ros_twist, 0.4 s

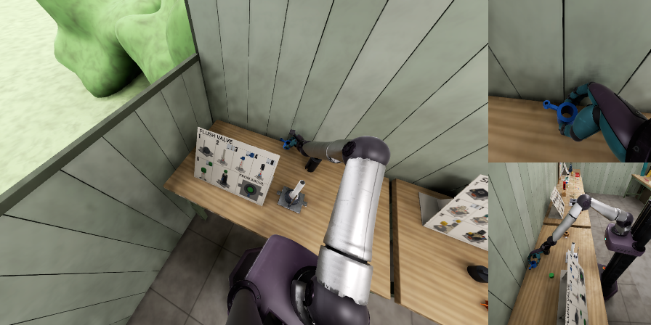R 677 351 63, 1 54 -84, 100 -2 0, 38, tips 15 20 124, 24 72 125, 7 73 125, -10 41 57, -21 41 52. Base. Camera 0 196 836, 44 32 -84, 59 -81 0

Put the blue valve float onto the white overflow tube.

twist: {linear: {x: -0.011, y: -0.006, z: 0.022}, angular: {x: 0.00, y: 0.00, z: 0.09}}
gripper: {position: 0.023}
thumb: {thumb_x: -0.002, thumb_y: 0.005, thumb_z: -0.001}
index: {index_x: 0.001, index_y: -0.004, index_z: 0.000}
middle: {middle_x: -0.001, middle_y: -0.003, middle_z: -0.002}
ring: {ring_x: 0.000, ring_y: 0.003, ring_z: -0.002}
little: {little_x: -0.001, little_y: 0.002, little_z: -0.002}
cmd_vel: {linear: {x: 0.000, y: 0.000}, angular: {z: 0.000}}
